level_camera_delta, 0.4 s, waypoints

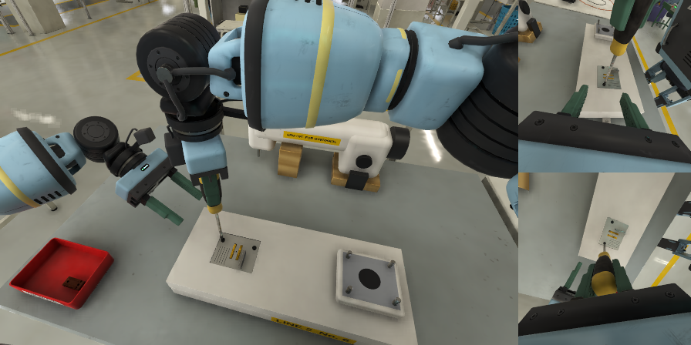R -79 300 264, -1 100 0, 32 0 -95, 29. L -145 391 300, 77 52 -35, -41 -1 -91, 59. Base. Head 6 45. Camera 528, 0 70 71, 100 0 0

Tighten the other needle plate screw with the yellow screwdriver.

R502497499502404500471 L500500500 B500500500
